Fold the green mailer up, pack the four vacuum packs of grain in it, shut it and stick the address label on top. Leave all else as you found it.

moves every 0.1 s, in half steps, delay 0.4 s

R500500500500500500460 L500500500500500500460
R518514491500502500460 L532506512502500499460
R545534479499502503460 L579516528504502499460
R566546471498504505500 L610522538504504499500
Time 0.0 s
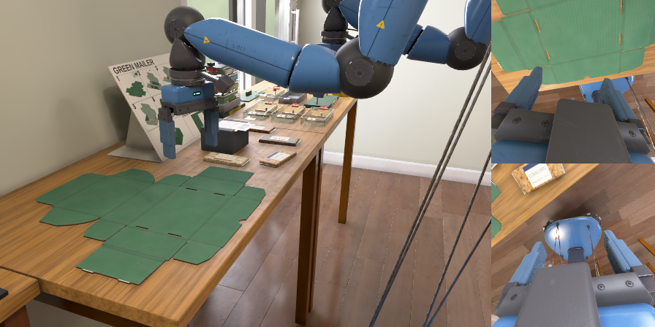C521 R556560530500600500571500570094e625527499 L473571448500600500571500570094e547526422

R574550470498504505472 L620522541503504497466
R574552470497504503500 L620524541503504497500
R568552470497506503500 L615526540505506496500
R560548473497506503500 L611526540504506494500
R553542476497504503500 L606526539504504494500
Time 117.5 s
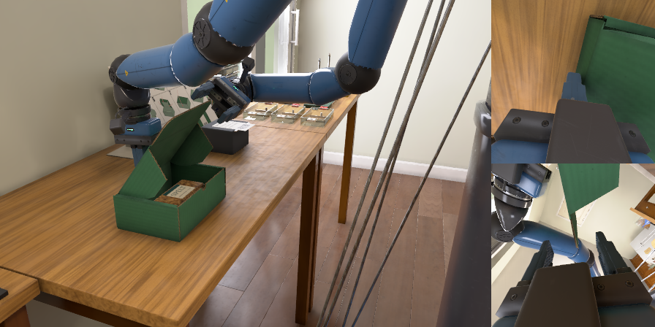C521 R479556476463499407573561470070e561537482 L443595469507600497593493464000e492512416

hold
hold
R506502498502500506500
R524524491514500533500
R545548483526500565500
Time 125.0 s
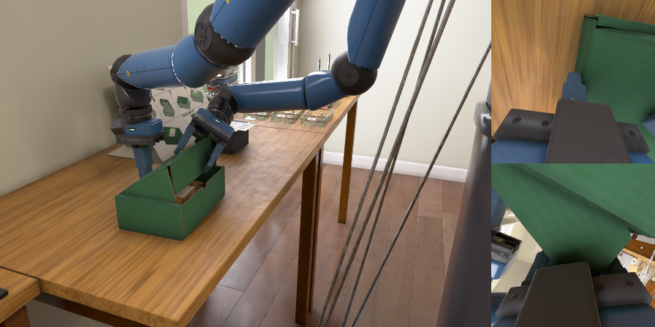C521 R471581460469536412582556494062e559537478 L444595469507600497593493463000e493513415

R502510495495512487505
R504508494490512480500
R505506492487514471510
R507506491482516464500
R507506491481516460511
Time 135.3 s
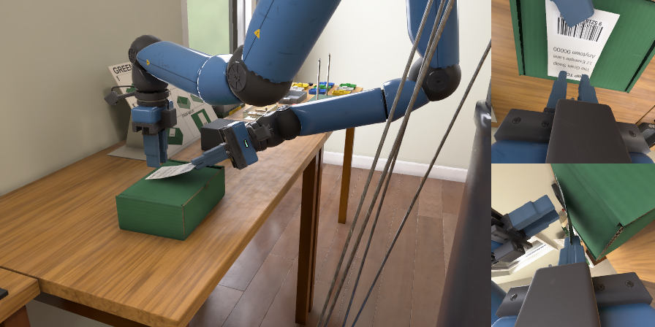C521 R472585459413529461536592488000e596537465 L452586465500600500468500405022e505526405

hold
L499510498499500498500
hold
hold
R500500500500500500510
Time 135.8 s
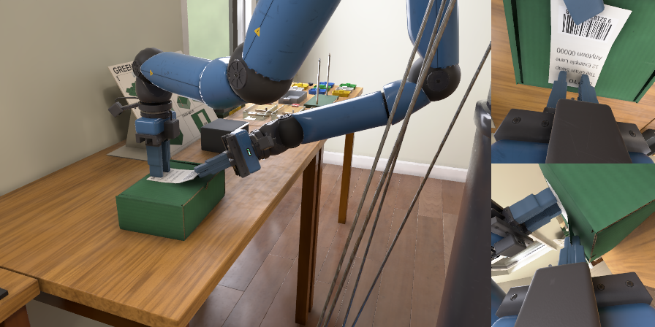C521 R473588459412528461535593488000e595537465 L453591466499600500468500405022e505525406

R500500500500500500508
hold
R502502499
R511502496
R527498492
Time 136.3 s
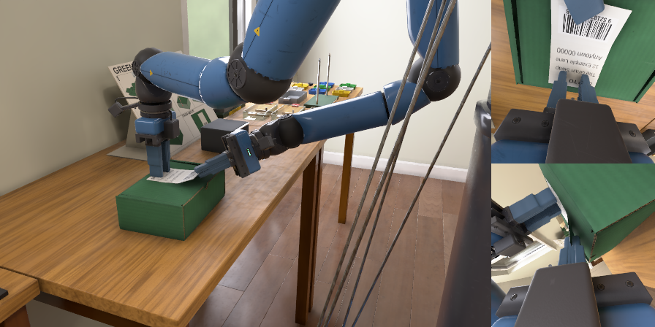C521 R473588459412528461535593488000e595537465 L453591466500600500469500405022e505525406

R548486484 L502502499
R574478475 L506492498
R574472487 L519488493
R554472512 L537494486
R537474531 L539506485
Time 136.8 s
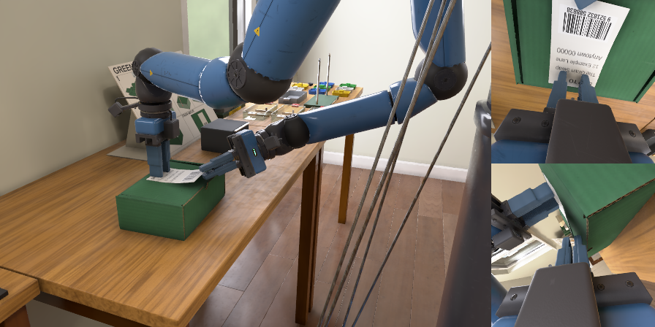C521 R478587457412529461535593488007e598537465 L452591466499600500469500405022e505525406

R528476536 L519516493
R519484529 L502516499
R507494514
L500502500
L504490499
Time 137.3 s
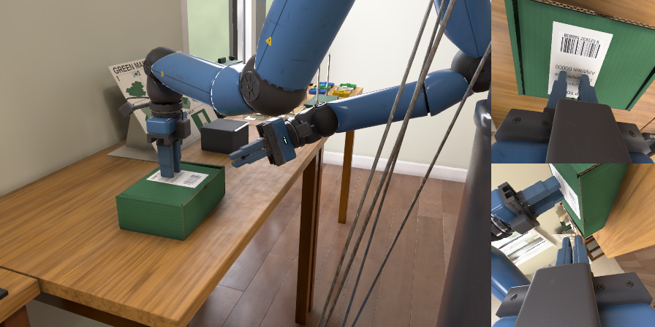C521 R493580459412529461535593488007e612531457 L459591463500600500468500405022e510529402

L517486494
L536494487
L537508486
L521516494
L504514500
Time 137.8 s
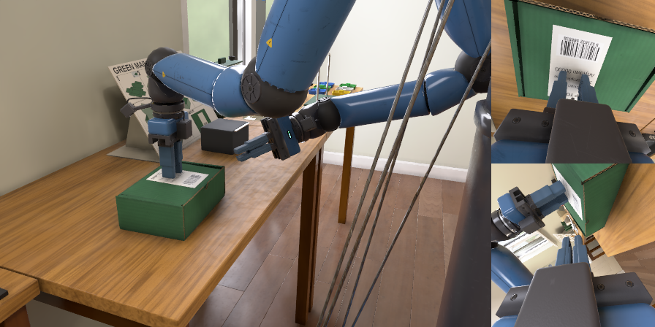C521 R495579462412529461535593488007e612530451 L460590463500600500469500405022e510529401

L498508501
L500502500
L504488499
L517484494
L537494486
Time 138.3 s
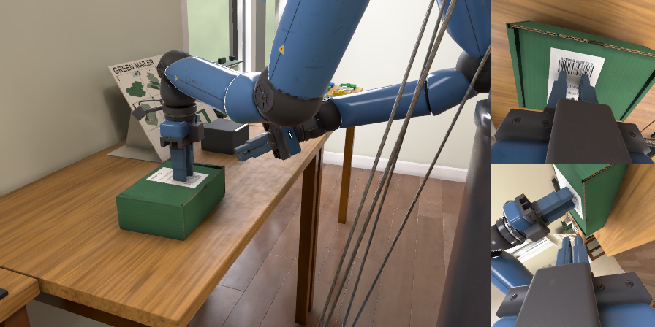C521 R495579462412528461535593488007e612530451 L466592461500600500469500405022e515532398

L538508488
L521518494
L504516499
L498510501
hold
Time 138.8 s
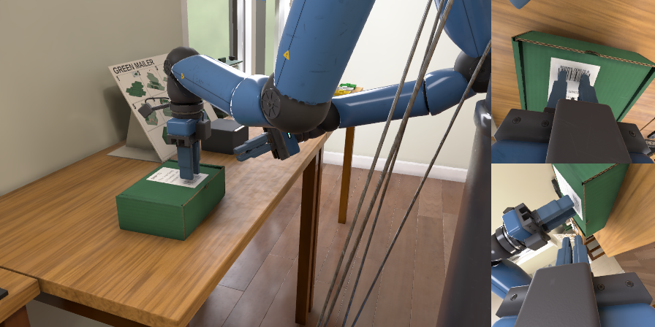C521 R495579462412529461535593488007e612530451 L471590459500600500468500405022e518533395

hold
hold
hold
R497500503
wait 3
R498496501499500498540 L498488501500500500538
R498492501499500498540 L495468493502498499500
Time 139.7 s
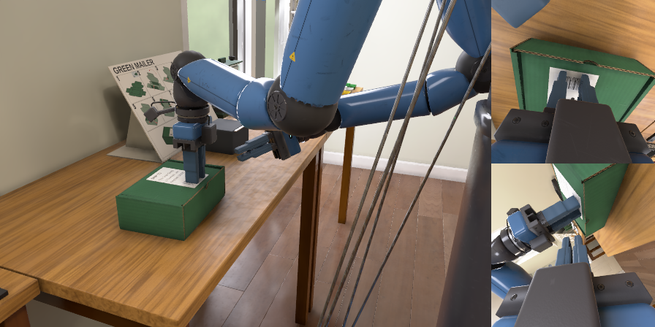C521 R495579462412528461535593488007e612530451 L473592459500600500469500405022e519534394

R500490500500500500540 L481456460503484503500
R502490499500500500540 L468458425505470507500
R501490497500500500539 L463464405507464508500
R501490497 L460468399505464507500
R500492500 L460470399505464507500
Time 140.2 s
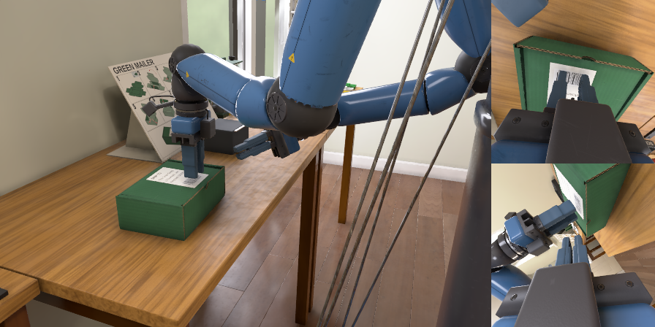C521 R495578463413529461536593488014e612530451 L472587458499600501471501404023e519534394

R499492503 L459472402503466507500
R498490501 L457474403503468507500
R500492500 L459476408503470507500
R502496499 L476486441500482504500
hold
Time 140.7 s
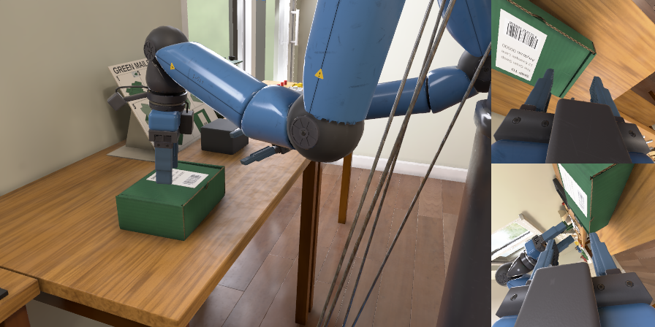C521 R495575462413529461536593488059e612530450 L462578432492600505503505400060e525538380

hold
hold
L498500501
hold
L498500501
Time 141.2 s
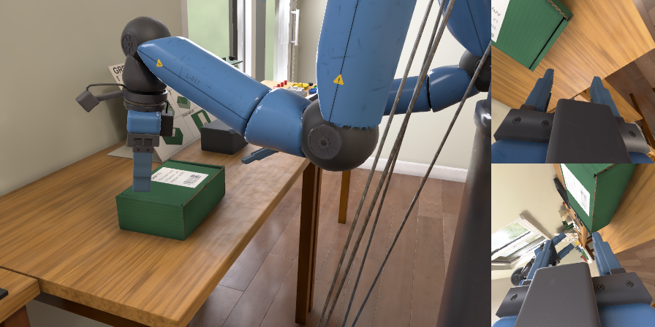C521 R495574462413529461536593488060e613529450 L455574416487599505520507402060e528539374

R502498499
hold
R500500500
hold
hold
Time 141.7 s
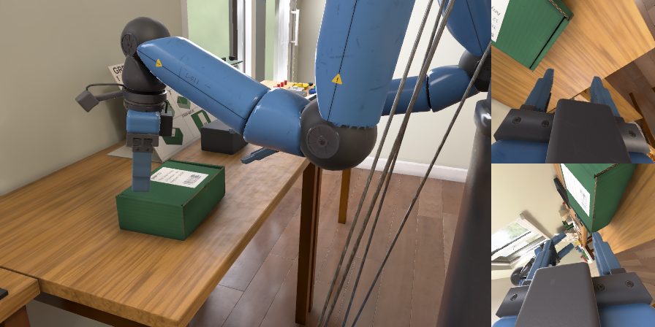C521 R495574462413529461536593488060e613529450 L455574417487599504520507402060e528539375

hold
hold
hold
hold
hold
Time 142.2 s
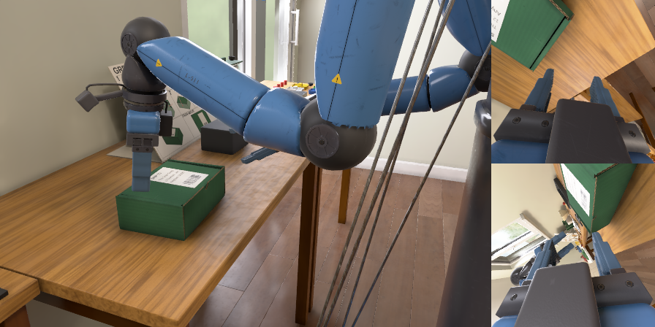C521 R495574462413529461536593488060e613529450 L455574417487599504520507402060e528539375

hold
hold
hold
hold
hold
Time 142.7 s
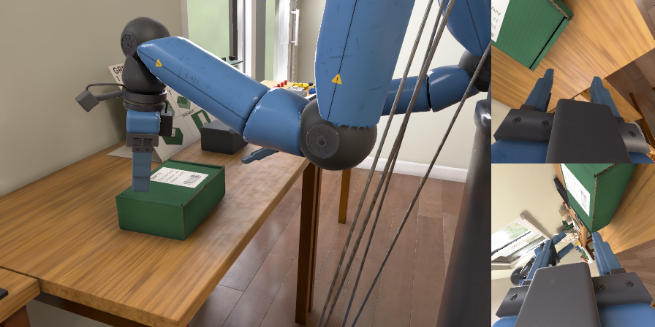C521 R495574462413529461536593488060e613529450 L455574417487599504520507402060e528539375

done
